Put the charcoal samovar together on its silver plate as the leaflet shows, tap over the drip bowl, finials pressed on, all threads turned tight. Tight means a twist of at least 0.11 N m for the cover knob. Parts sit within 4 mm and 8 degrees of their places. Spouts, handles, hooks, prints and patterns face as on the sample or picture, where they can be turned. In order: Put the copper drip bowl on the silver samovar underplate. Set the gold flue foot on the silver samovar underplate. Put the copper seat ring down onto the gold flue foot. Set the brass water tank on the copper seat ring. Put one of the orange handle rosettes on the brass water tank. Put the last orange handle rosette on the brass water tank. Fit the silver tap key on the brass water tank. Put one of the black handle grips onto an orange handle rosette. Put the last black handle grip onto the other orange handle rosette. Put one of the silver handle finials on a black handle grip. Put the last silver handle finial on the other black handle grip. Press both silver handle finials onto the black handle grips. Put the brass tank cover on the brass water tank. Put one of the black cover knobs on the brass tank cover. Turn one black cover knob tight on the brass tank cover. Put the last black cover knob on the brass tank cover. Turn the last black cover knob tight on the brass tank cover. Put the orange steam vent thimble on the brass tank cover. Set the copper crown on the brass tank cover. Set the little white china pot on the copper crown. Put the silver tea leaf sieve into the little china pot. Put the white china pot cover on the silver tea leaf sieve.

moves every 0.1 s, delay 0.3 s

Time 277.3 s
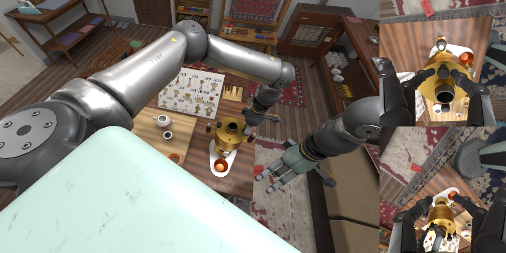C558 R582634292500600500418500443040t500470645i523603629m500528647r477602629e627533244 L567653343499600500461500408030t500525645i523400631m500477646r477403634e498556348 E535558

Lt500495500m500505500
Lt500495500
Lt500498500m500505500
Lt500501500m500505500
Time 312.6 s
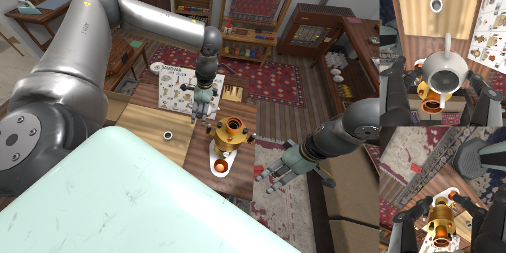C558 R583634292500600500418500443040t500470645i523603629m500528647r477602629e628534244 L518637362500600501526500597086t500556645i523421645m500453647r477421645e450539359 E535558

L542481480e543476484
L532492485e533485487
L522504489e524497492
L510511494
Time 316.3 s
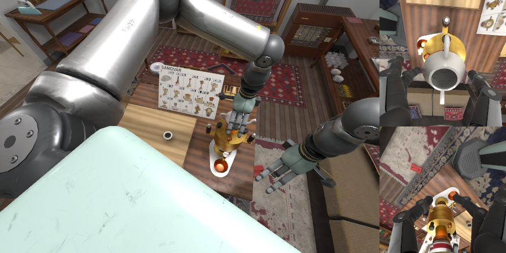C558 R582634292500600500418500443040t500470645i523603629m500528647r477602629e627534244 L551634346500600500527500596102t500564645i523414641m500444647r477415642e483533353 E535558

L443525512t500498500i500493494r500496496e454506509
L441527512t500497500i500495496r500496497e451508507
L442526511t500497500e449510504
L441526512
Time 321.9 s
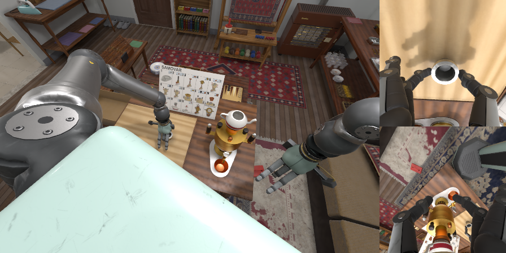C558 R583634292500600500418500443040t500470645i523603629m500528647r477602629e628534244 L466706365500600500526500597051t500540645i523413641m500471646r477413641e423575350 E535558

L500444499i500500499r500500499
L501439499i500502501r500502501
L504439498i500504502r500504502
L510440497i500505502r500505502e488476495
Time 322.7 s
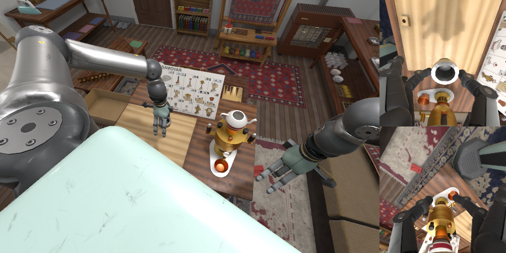C558 R583634292500600500418500443040t500470645i523603629m500528647r477602629e628534244 L469664364500600501526499597051t500540645i523419644m500471646r477419644e407557345 E535558

L544462490e541461518
L548467489e548455516
L551473489e552458512
L553476488e553468509
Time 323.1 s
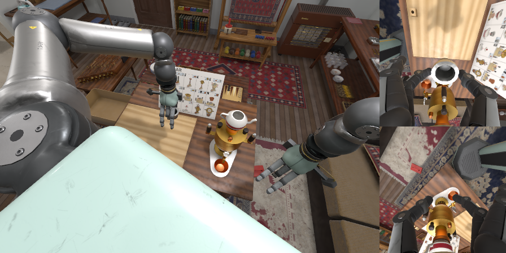C558 R583634292500600500418500443040t500470645i523603629m500528647r477602629e628533243 L483640361501600501526499597051t500540645i523422645m500471646r477422645e414548350 E535558

L554477488499500500500e554469504
L554478488e556469499
L554478488e553476496
L555477487e552481493
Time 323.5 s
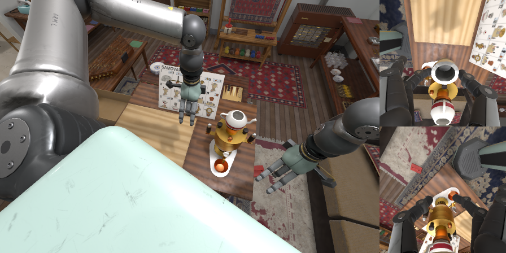C558 R583634292500600500418500443040t500470645i523603629m500528647r477602629e628534244 L506628356500600501526499597050t500540645i523423645m500471646r477423645e436532356 E535558

L552479488e552474486
L547481490e547475483
L541485491e540484484
L530497493
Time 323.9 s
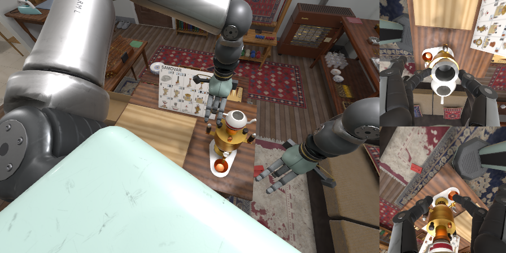C558 R583634292500600500418500443040t500470645i523603629m500528647r477602629e628534244 L531617351500600500526500597050t500540645i523423645m500471646r477423645e461523355 E535558

L520507495
L510512498
L502512500501500500500
L498508500
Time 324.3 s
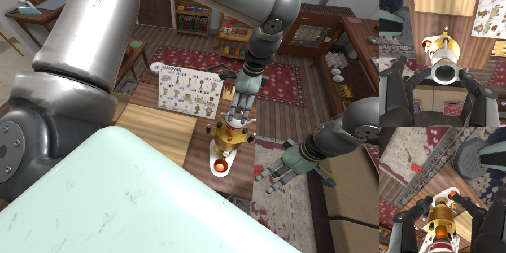C558 R582634292500600500418500443040t500470645i523603629m500528647r477602629e627533244 L549611347500600500526500597050t500540645i523423645m500471646r477423645e477517349 E535558

L498504499
hold
hold
hold
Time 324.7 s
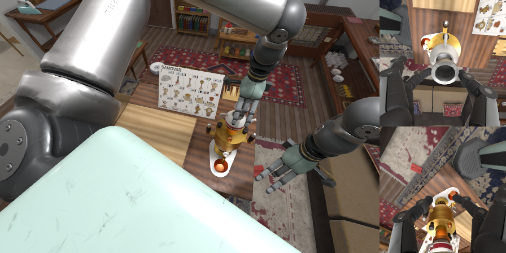C558 R582634292500600500418500443040t500470645i523603629m500528647r477602629e627533244 L552616346499600500526500597050t500540645i523423645m500471646r477423645e482519349 E535558

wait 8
L498500499
hold
L498500500
hold
hold
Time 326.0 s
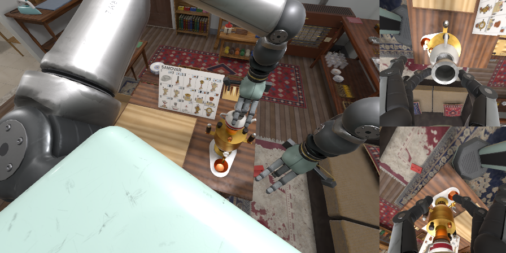C558 R582634292500600500418500443040t500470645i523603629m500528647r477602629e627533244 L552616346500600500526500597050t500540645i523423645m500471646r477423645e482519349 E535558

L498506500
L497511500
L498514500
L498514500
L498517499
L499518500
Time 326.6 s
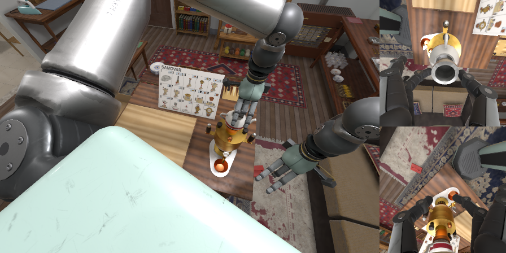C558 R582634292500600500418500443040t500470645i523603629m500528647r477602629e627533244 L552618346500600500526500597050t500540645i523423645m500471646r477423645e482520349 E535558

L499515500
L499510500
L499505500
L498502499
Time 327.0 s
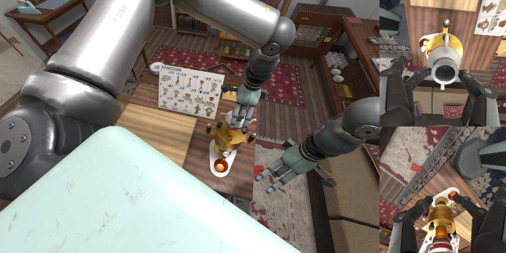C558 R582634292500600500418500443040t500470645i523603629m500528647r477602629e627533244 L552625346500600500526500597050t500540645i523423645m500471646r477423645e483525350 E535558

hold
hold
L498501500t500492499m500512497
L499502500t500497500m500504500
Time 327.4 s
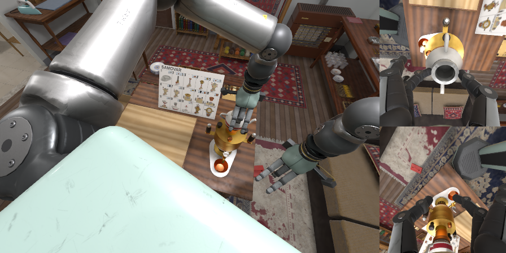C558 R582634292500600500418500443040t500470645i523603629m500528647r477602629e627533244 L552627346500600500526500597050t500540645i523423645m500471646r477423645e484526351 E535558

Lt500501500m500499500
hold
Lt500501500
L498500500t500501500m500499500
L497494500t500503500m500497500
L494488500t500508500i500492496m500491500r500492496
L486489500t500507500i500486492m500490500r500486492
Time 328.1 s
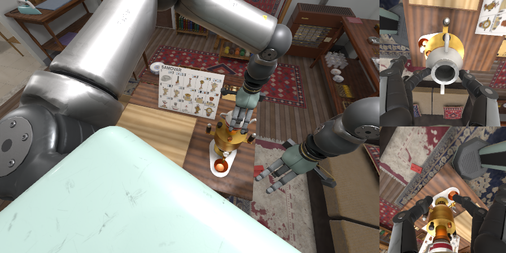C558 R582634292500600500418500443040t500470645i523603629m500528647r477602629e627533244 L552628346500600500526500597054t500541645i523423645m500469647r477423645e484526351 E535558

L476496501t500503500i500486492r500483490
L463508503i500487491r500487491e470495507
L451520504t500498500i500489492r500489492e461502510
L446526504t500496500i500491494r500492494e457507510
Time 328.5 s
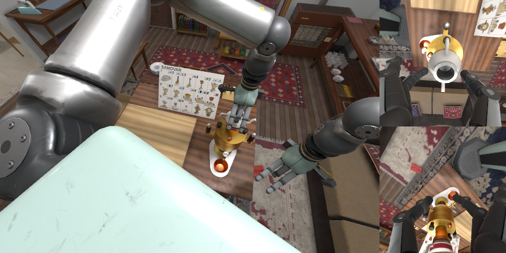C558 R582634292500600500418500443040t500470645i523603629m500528647r477602629e627533244 L548624346500600500526500597068t500547645i523413641m500461647r477413641e480524351 E535558

L443529504t500496500e454509508
L442529503499500500500i500496497r500497497
L441529503e445520504
L441529504r500499499e439529501
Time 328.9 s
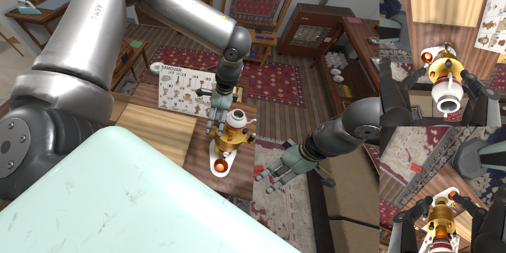C558 R582634292500600500418500443040t500470645i523603629m500528647r477602629e628534244 L528632348500600501526499597069t500546645i523400631m500459647r477400631e464527356 E535558

L440530504500500500500e439533495
L442529504e440527489
L442529504e442525483
L442529504500500499500e442522476
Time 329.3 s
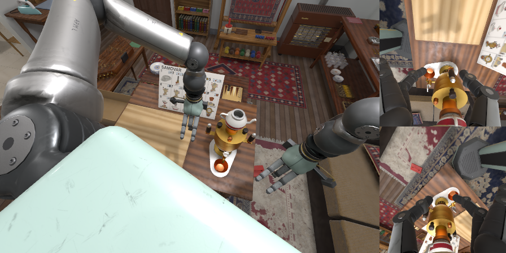C558 R582634292500600500418500443040t500470645i523603629m500528647r477602629e628534244 L502645350500600500526500597067t500544645i523397629m500459647r477398629e440537357 E535558

Re500497497 L443529505e444521471
L442529505
L442529505
L442529505501500500500
